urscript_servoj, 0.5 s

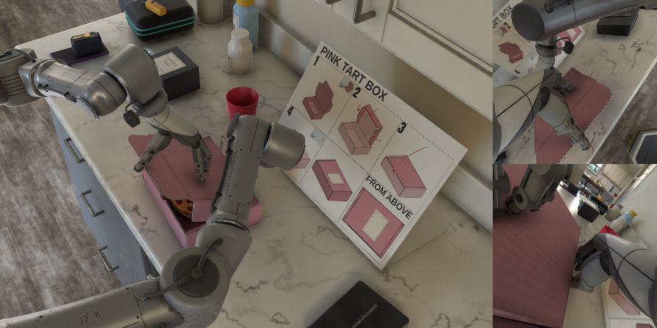R joints 78 32 -59 61 104 -64 -36, 783 -47 38, -4 8 -100, 27 96 6, 20, tips 16 33 134, 25 69 135, 7 68 135, -11 69 131. L joints 79 32 -50 104 75 -94 55, 613 -30 155, -29 4 -95, -84 47 28, 104, tips 8 12 132, 25 -113 135, 6 -112 135, -12 -113 131. Torso joints 681. Base. Camera 237 -742 976, 44 55 -71, 78 -62 0
servoj([1.3567, 0.5641, -1.0306, 1.0672, 1.8141, -1.1122, -0.6324]) # right
rq_move(206) # right
set_thumb([0.016, 0.033, 0.134]) # right
set_index([0.025, 0.069, 0.135]) # right
set_middle([0.007, 0.068, 0.135]) # right
set_ring([-0.011, 0.069, 0.131]) # right
servoj([1.3805, 0.5617, -0.8796, 1.8161, 1.3031, -1.6449, 0.9646]) # left
rq_move(0) # left
set_thumb([0.008, 0.012, 0.132]) # left
set_index([0.025, -0.113, 0.135]) # left
set_middle([0.006, -0.112, 0.135]) # left
set_ring([-0.012, -0.113, 0.131]) # left
set_torso([0.681])
set_base([0.000, 0.000, 0.0000])

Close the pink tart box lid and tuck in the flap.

servoj([1.3567, 0.5611, -1.0295, 1.0612, 1.8156, -1.1145, -0.6362]) # right
set_thumb([0.015, 0.032, 0.134]) # right
servoj([1.3115, 0.5980, -0.9488, 1.9769, 1.0030, -1.5467, 1.0218]) # left
rq_move(1) # left
set_thumb([0.010, 0.006, 0.134]) # left
set_ring([-0.012, -0.114, 0.131]) # left
